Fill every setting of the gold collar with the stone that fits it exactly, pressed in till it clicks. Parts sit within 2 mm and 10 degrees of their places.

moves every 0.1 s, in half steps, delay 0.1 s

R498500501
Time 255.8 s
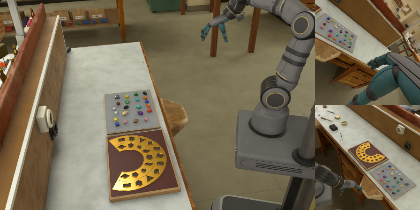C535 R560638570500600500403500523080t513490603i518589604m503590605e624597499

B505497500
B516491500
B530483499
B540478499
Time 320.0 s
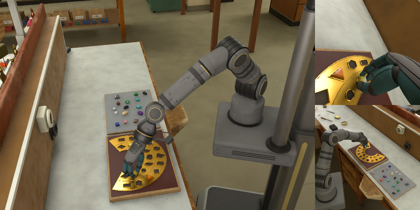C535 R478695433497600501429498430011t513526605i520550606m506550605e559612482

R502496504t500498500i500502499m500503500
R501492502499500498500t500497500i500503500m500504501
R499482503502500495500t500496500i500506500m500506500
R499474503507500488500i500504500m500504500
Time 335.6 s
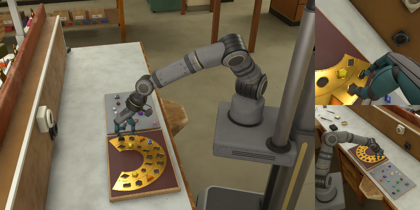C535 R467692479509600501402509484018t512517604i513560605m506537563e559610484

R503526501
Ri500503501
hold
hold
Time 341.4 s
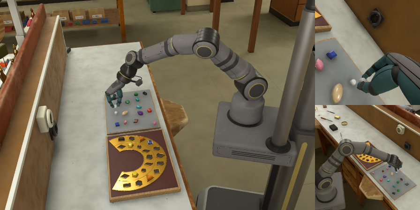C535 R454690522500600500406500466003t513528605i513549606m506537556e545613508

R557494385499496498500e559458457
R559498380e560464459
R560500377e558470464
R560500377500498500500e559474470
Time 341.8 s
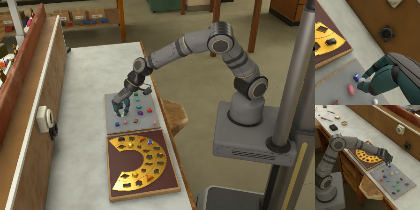C535 R464689501500600500407500464003t513528605i513549606m506537556e555606501

R560500377e555478472
R560502377500496500500e548484471
R554506384
R549510398t502508498m500501499
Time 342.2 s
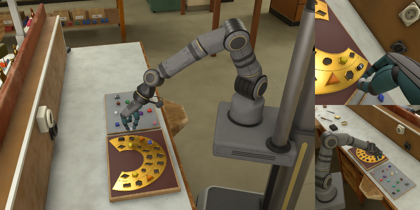C535 R474689480500600501407500463003t513528605i513549606m506537556e565602496

R539512418499498498500
R528512443
R517510466
hold
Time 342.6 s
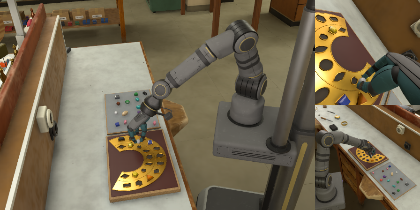C535 R480692467500600501407501462003t514528605i513549606m506538555e568602492

R503502496
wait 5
R499498503
hold
hold
R497504504500512500500
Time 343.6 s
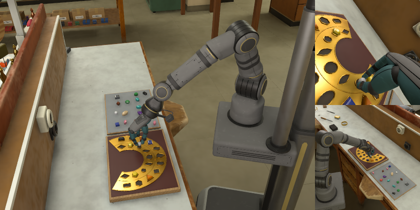C535 R480692467501600500407501462003t514528605i513549606m506538555e568602492

R495508504500524500500
R497512504500524500500
R497512504
R499512503
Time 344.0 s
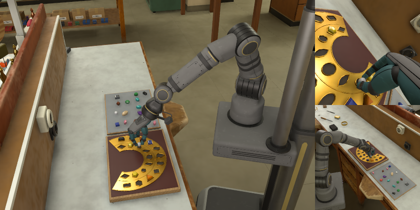C535 R480693467501600500404501473003t514528605i513549606m506538555e569604488

R499510503
hold
hold
R499502503
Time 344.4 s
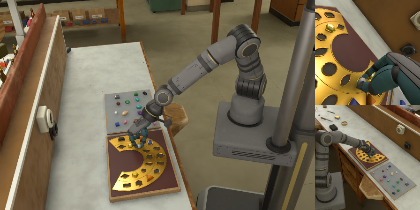C535 R480695467501600500404501473003t514528605i513549606m506538555e568604488

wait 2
R499500503t500506498i501494498
R499498503t500502500i500498500
R501498502t500499500i500501500
R501496502t500499500i500501500
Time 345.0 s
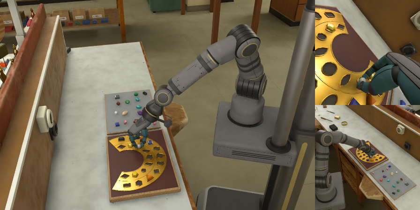C535 R480695467501600500404501473004t514527605i513550606m506538555e568604488

R501496502t500498500i500502500
R501492502t500498500i500502500
R501482502500500496500t500495499i499506499m500500501
R502474504502500490500i500506499m500501503
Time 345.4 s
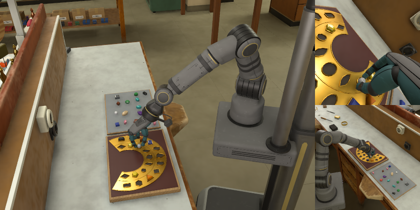C535 R480694467501600500404501473008t514525605i513552606m506538555e569604488

R512478507504500485500t499498500m500499505
R524488513506500484500i500502500
R523496511503500488500m499499503
Rm499500503
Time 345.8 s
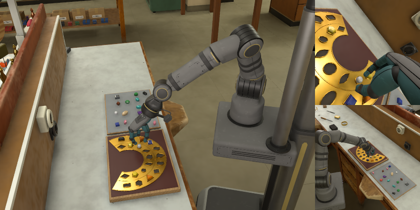C535 R483691468509600503404509473013t513522605i513558605m506537560e571604487

Ri500499500
hold
hold
R500504504
R502508504
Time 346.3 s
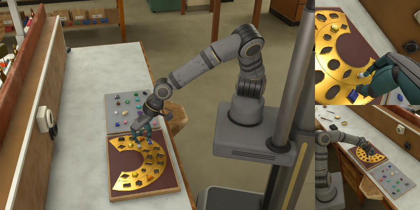C535 R484691469511599503404511473012t513522605i513557606m505537562e571604487

R502514504
R501516502
R501520502
R501522502
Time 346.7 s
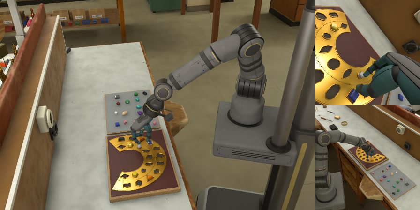C535 R484692469510600503404510473012t513522605i513555605m505537562e570604487

R503522501i500502501
R504524503i499503501
R505524502i499504501
Ri499505502
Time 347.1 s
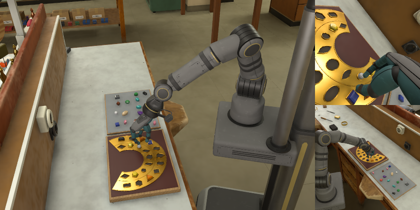C535 R483692469508600502404509474011t513522605i513553604m505537562e570604487

Ri499506502
Ri499507502
Ri499508502
R506520504i499509502
R506504504i499509502
R504488505i499510502
R498482514501506497500
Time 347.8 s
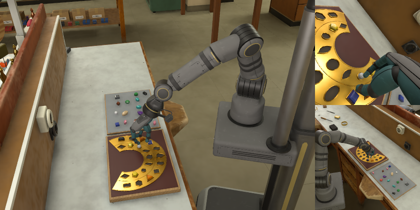C535 R484692469509600502404509473012t513522605i513556605m505537562e571604487

R487482528501512502500i499507501
R477486550500518504500i500497500e497502495
R466490569500522504500i501494499
R454494590498526505500
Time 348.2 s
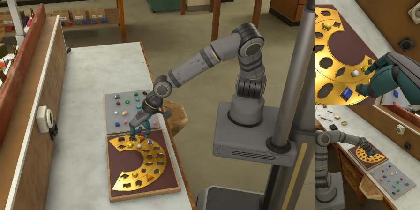C535 R481689474508600502402509481015t513522605i512561606m505537562e571604487

R447496604499528507500i500497499
R445502614499528507500
R445506614501526506500
R449514603501526506500
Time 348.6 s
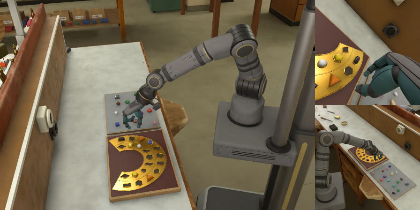C535 R472689492505600500400505497013t513522605i513557605m505537562e564605489

R455518589502526508500
R467522566501522506500
R479522545501518506500
R489516525502512504500
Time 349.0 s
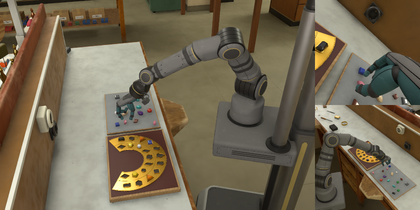C535 R464692506502600500401502511013t513522605i513557605m505537562e557608491

hold
hold
hold
R499508503
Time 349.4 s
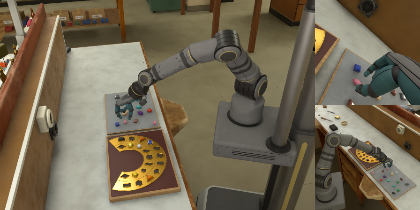C535 R463694508500600501401500515013t513522605i513557605m505537562e556609490

R499516503500502500500
R499522503
R501522502
R501518502
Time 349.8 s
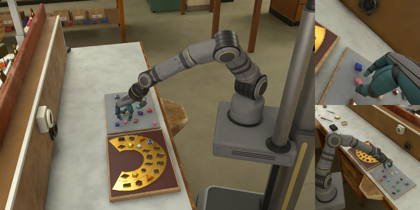C535 R463697508500600501401500516013t513522605i513557605m505537562e555610490

R501514502
hold
R499504503
hold
